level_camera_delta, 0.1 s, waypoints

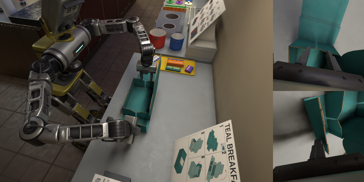R 1 677 363, 34 83 45, 21 -53 82, 0. L 61 668 699, 3 100 -1, 97 -4 -24, 48. Base. Camera 753, 0 74 67, 100 0 0

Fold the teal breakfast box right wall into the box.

R503493507501502497500 L501517502501501504502 B500500500
